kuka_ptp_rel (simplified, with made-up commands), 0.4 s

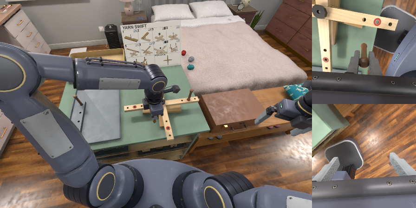R joints -17 -12 -38 106 -27 77 1, 287 -419 253, 0 0 -100, -30 -95 0, 110. L joints -7 26 37 112 -33 66 -10, 342 37 183, 0 0 -100, -95 -32 0, 18. Torso joints 490. Base. Camera 44 5 693, 57 5 -82, 8 -100 0

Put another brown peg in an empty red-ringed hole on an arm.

R: PTP_REL {A1 -0.01, A2 -0.05, A3 0.08, A4 0.03, A5 -0.04, A6 0.04, A7 0.09}
L: PTP_REL {A1 -9.87, A2 8.11, A3 -1.01, A4 -4.94, A5 -2.11, A6 0.34, A7 9.41}
L: GRIP(0.0)
